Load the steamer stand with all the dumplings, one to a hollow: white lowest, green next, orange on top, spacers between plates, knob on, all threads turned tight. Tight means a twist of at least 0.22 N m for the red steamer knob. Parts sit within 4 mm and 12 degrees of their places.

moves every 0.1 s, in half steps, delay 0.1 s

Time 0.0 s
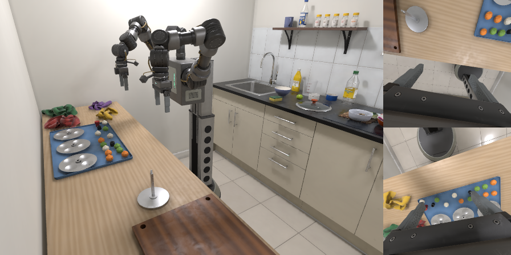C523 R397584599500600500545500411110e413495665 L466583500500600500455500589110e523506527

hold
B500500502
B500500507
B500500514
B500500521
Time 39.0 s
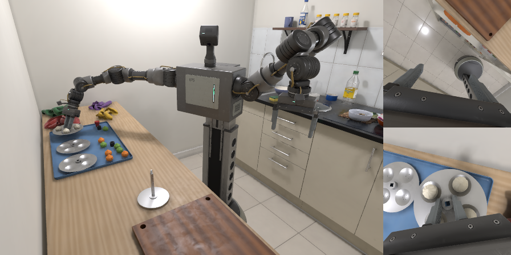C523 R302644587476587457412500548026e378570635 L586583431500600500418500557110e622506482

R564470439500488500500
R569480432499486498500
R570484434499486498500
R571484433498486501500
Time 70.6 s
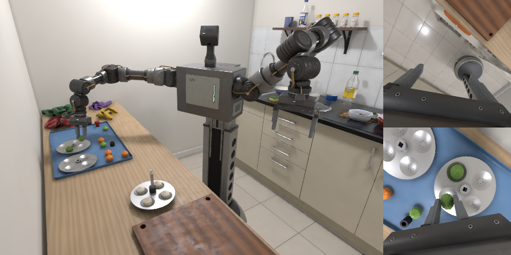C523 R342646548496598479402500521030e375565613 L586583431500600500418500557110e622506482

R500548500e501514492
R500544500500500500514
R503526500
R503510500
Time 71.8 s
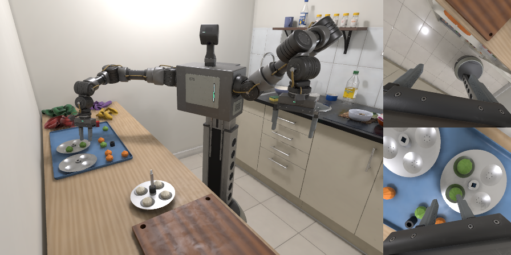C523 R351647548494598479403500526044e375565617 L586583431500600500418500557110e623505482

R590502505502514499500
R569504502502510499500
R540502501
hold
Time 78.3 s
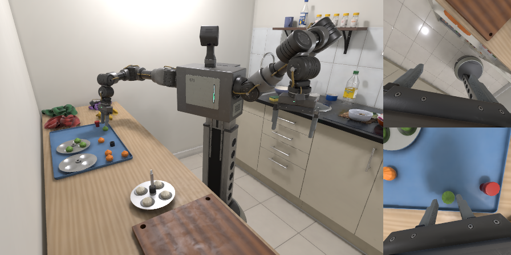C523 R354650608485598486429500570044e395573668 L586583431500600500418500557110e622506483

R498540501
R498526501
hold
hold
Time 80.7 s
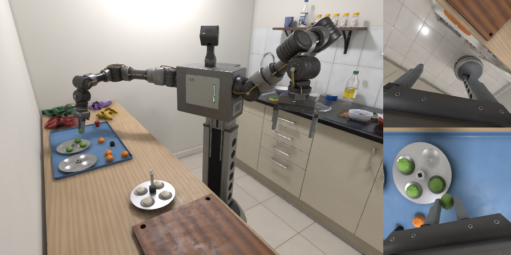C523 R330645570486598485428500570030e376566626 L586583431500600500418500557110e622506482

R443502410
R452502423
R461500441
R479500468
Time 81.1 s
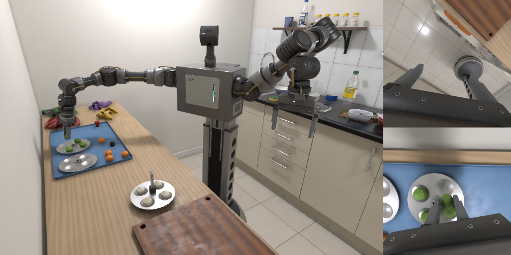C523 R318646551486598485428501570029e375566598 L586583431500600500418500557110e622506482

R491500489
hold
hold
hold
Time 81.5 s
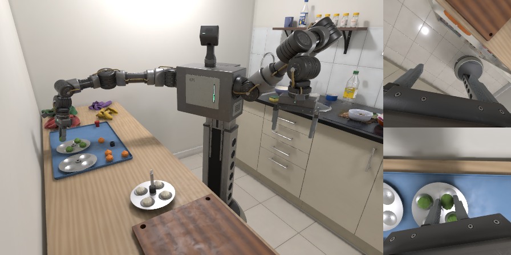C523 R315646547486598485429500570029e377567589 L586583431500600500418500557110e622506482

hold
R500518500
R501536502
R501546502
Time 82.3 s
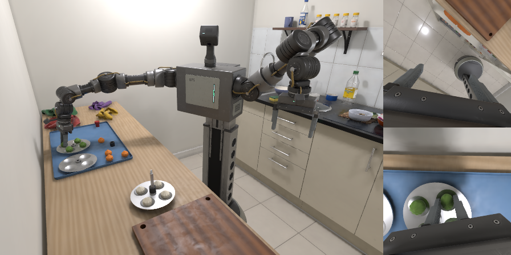C523 R315655547486598485428500570033e377573589 L586583431500600500418500557110e622506482

R500494500
R500478500
R504462499498500501497
R518462500491500508500
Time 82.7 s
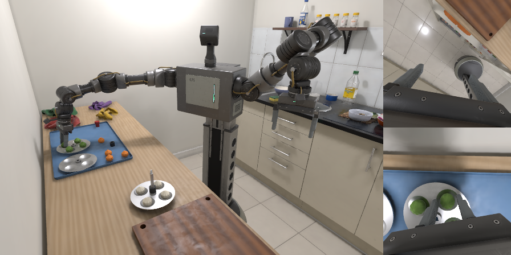C523 R315654547485598485428500570044e377572589 L586583431500600500418500557110e622506482

R531470500483500514497
R537478500478500521500e491512633
R543488498477498522500
R540496498478498521500
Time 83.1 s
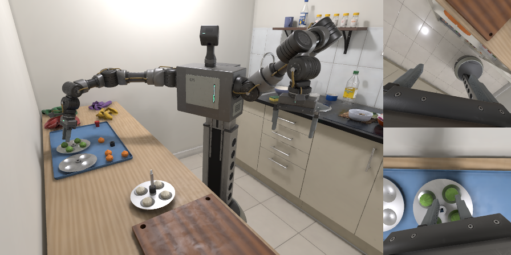C523 R321647547476594476429500570038e375570610 L586583431500600500418500557110e622506482

R534500497482498515500
R523500496488500510500
R512500498495500504497
hold
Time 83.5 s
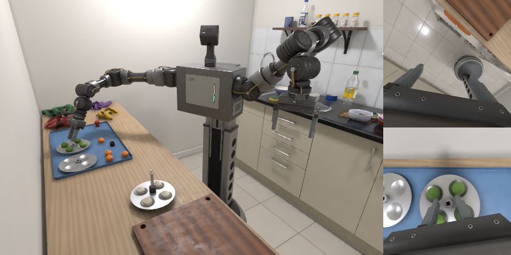C523 R328647546465587465428500570038e376573626 L586583431500600500418500557110e622505482

hold
hold
hold
R500502500
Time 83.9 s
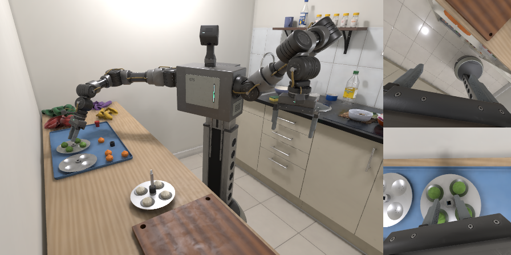C523 R328647546465587464428500570035e376573626 L586583431500600500418500557110e623505482

R500516500
R500530500
R498538501
R498538501
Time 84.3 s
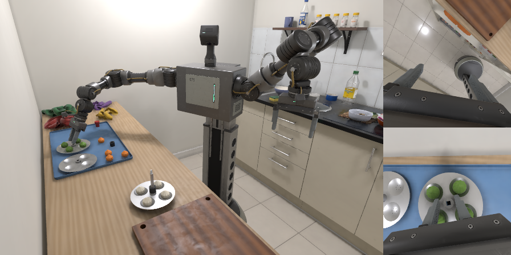C523 R328651546465587464428500570035e376574625 L586583431500600500418500557110e623505482

R501524502
hold
hold
R500500500498500501495
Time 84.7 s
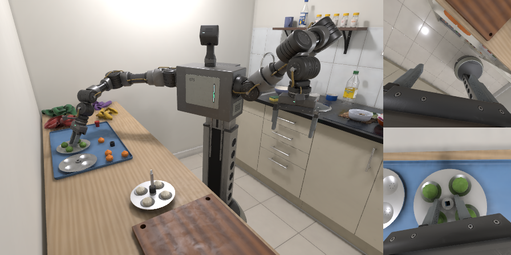C523 R328655546465587465428500570035e376576625 L586583431500600500418500557110e623505482

hold
R498500501500500500500
R498500501500500500495
hold
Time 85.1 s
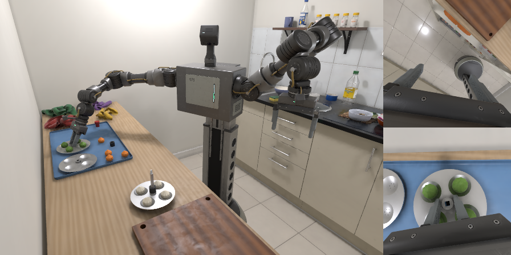C523 R328655546465587464428500570027e376576625 L586583431500600500418500557110e623505482

R500500500500500500495
hold
R500500500500500500495
R500498500
R500488500
R500472500
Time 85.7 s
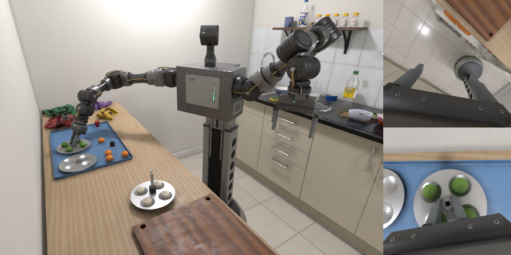C523 R328655546465586464428500570026e376576625 L586583431500600500418500557110e623505482

R503444497
R512424493500498500500
R532428473500492500500
R554448455500484500500
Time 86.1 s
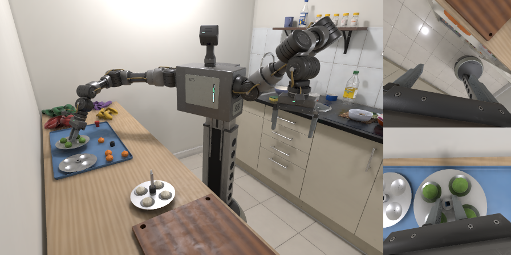C523 R328646546465586464428500569026e376573626 L585583431500600500418500557110e622505482

R569466439500480500500
R572474437500480500500e494486468
R574476436500480500500e494486461
R574476438500478500500e496488461
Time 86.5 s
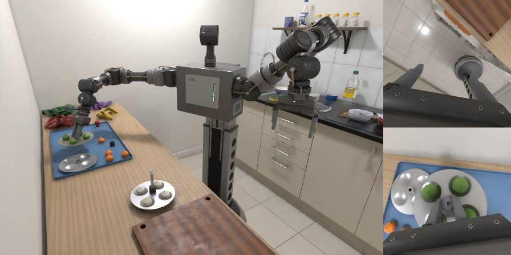C523 R341637535470587460420500560026e375570622 L586583431500600500418500557110e623505482

R576478439500478500500e497492459
R574476438500480500500e498486454
R574478438499480498500
R574478438499478498500
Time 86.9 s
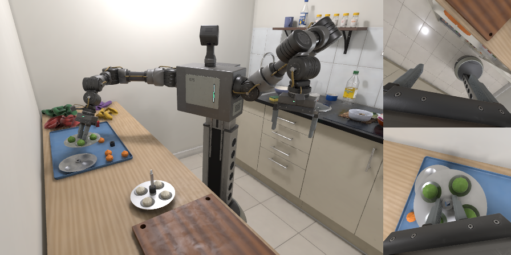C523 R356633522476587456412499547026e375568613 L586583431500600500418500557110e622506482

R576476439500478500500
R576476439500478500500
R574476438500480500500
R574476438500480500500
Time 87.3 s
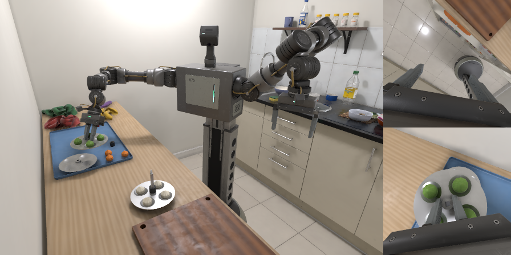C523 R372629509483587453406500533026e375565602 L586583431500600500418500557110e622506482

R574476438500480500500
R576478439500478500500
R575478440500478500500e517480433
R575478440499480498500
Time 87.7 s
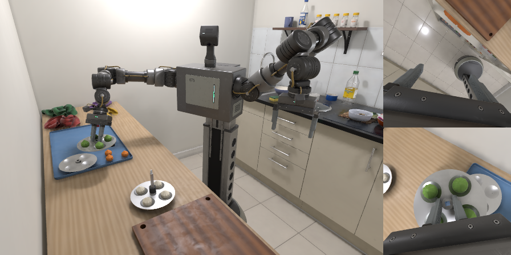C523 R387624496491587451402500518026e377563588 L586583431500600500418500557110e622506482

R575476440499480498500
R575478440500478500500
R575480440498478501500
R575482440498480501500
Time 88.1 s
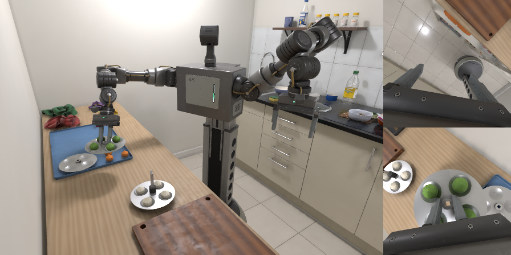C523 R402620483499587450400500503026e382560574 L586583431500600500418500557110e622506482

R575486440500480500500
R576488439500478500500
R575490440499478498500
R576492439499478498500
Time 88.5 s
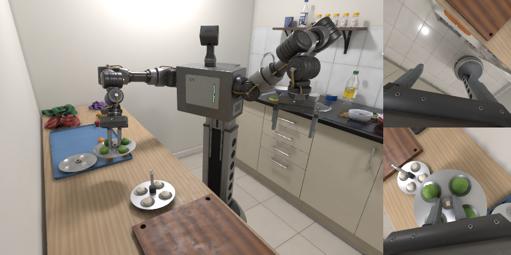C523 R418618470506587451401500488026e389558560 L586583431500600500418500557110e622506482

R576496439500480500500
R576498442498480501500e554490437
R576496442498480501500e558492438
R575496440499478498500e562492440
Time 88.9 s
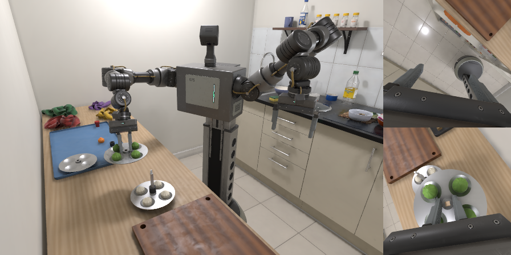C523 R434617457513587452404500473026e399557546 L586583431500600500418500557110e622505482

R575498440500478500500
R573496441498480501500
R573496444498480501500
R567498449499482498500
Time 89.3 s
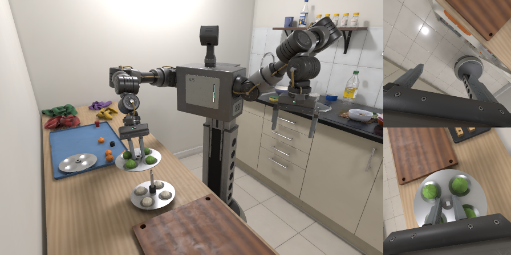C523 R449617445521587455409500458026e414555533 L586583431500600500418500557110e622506482

R549496462499486498500
R529496476500492500500
R511496491
R504498499
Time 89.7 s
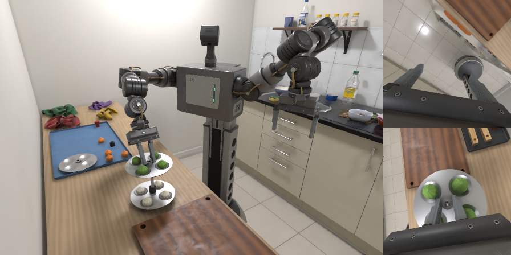C523 R461617435526587457414500449026e428555525 L586583431500600500418500557110e622506482

hold
hold
R501500504
R504504505
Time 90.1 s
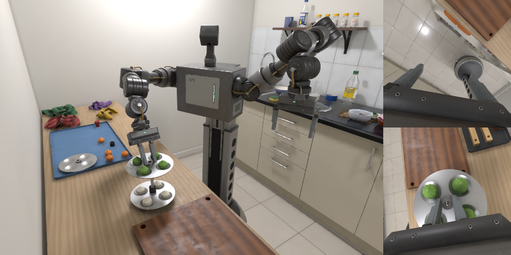C523 R461617436525587457414500449026e428555525 L586583431500600500418500557110e622506482

R504512505500498500500
R501520504
R500528503
R498536501
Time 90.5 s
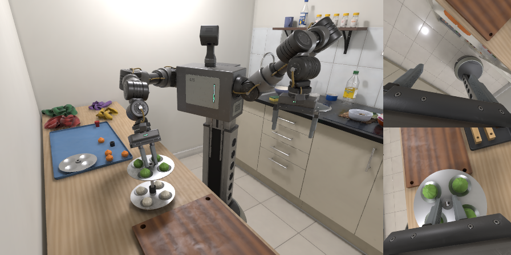C523 R461621436526587458414500448026e427557525 L586583431500600500418500557110e622506482

R500550500
R498564501
R498568501
R498566501
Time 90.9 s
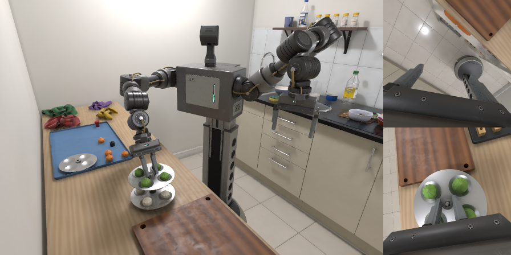C523 R461632436526587458414500448026e426563525 L586583431500600500418500557110e622506482

R500546500
R501524502500500500510
R501506502
hold
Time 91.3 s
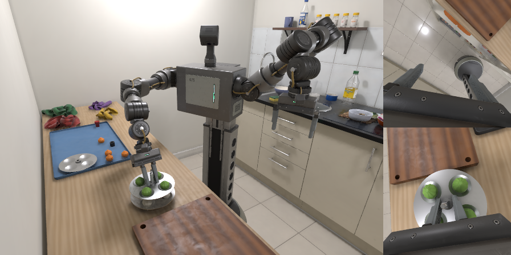C523 R461640436526587457414500448026e426570524 L586583431500600500418500557110e622506482

hold
R497498500
R497476500
R500448500500500500505
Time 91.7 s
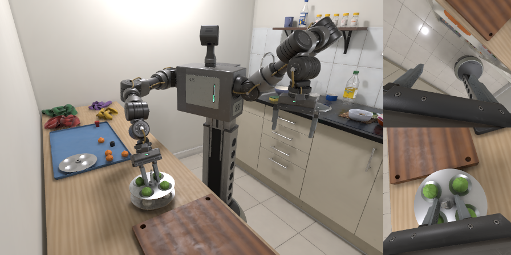C523 R461640436526587458414500448036e426570524 L586583431500600500418500557110e622506482

R501416502
R498404507
R479420531500502500500
R459450560
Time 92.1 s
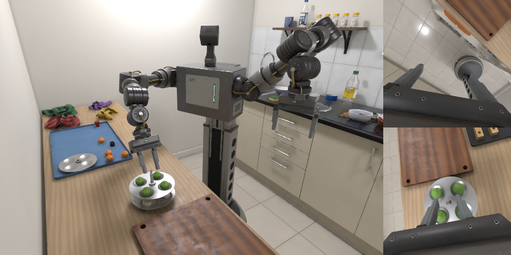C523 R460622438525587457414500449041e423558527 L586583431500600500418500557110e622506482

R443478582500502500500
R435494591
R436502595500502500500
R439506593502502499500
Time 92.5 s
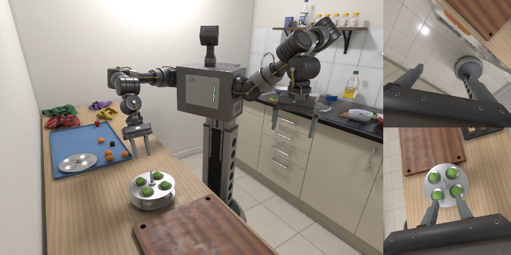C523 R448619456524587456413499450041e404557541 L585583431500600500418500557110e622506482

R439508593502502499500
R438514594
R438518594500502500500
R438522591
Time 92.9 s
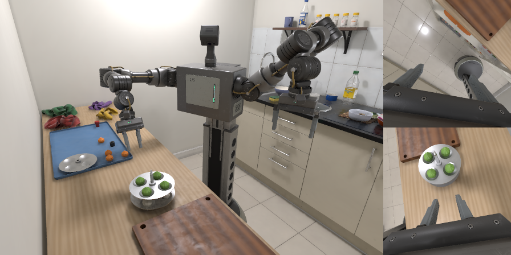C523 R435621475524586456413499451041e389560559 L586583431500600500418500557110e622506482

R438524591502502499500
R439528590
R442530590502502499500
R441530588500502500500
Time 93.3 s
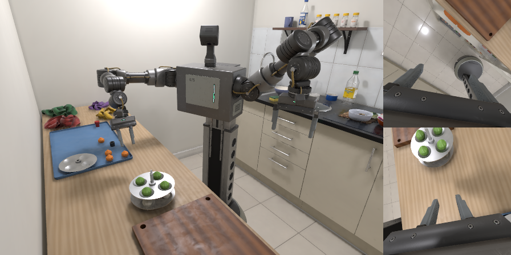C523 R424626491524586456412500452041e381564574 L586583431500600500418500557110e622506482

R439530590e475516601
R439530590500502500497e479512606
R441530588
R441532588503502500500
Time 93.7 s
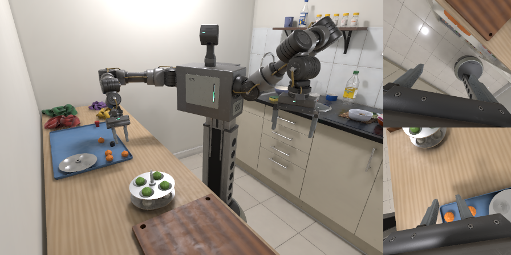C523 R410633513523586455411500454038e375568602 L586583431500600500418500557110e623506482

R440530587
R441530588500502500500
R441530588
R439530590500502500500
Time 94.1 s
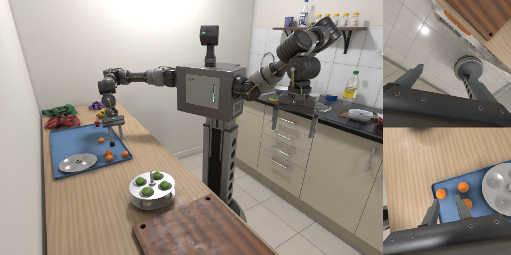C523 R399639528522586455411500455038e375571617 L586583431500600500418500557110e623505482

R441530588
R444530586502504499500
R451524572
R462518555
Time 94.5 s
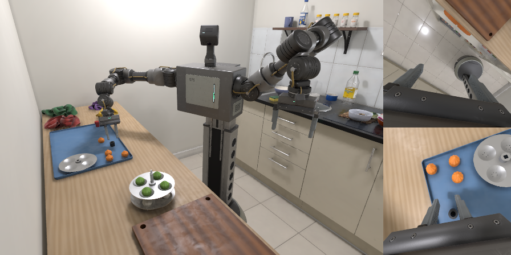C523 R387645547522586455410500457038e379573636 L586583431500600500418500557110e623505482

R478510529
hold
hold
R502500499
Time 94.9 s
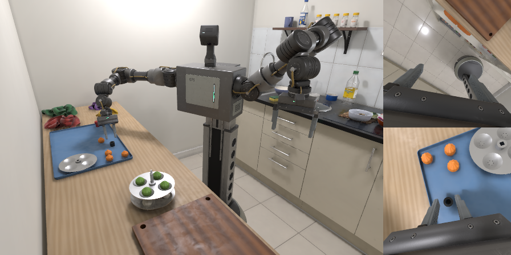C523 R383647552522587455410500457038e381573643 L586583431500600500418500557110e623505482

hold
hold
R500518500500500500497
R500536500500500500495
R501546502
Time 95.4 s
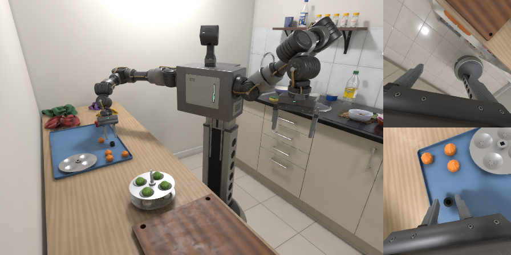C523 R384648552522587455410500457038e381573642 L586583431500600500418500557110e622505482

R501540502
R501526502
hold
hold
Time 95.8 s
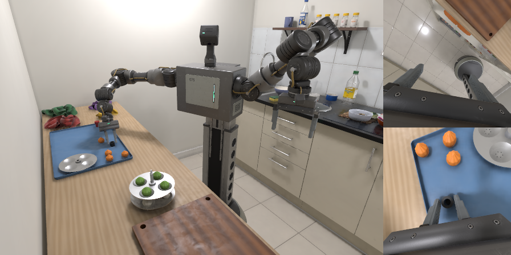C523 R384656552522587455410501457033e380575641 L586583431500600500418500557110e623505482

R502498499498500501494
hold
R500500500
R498500501500500500494
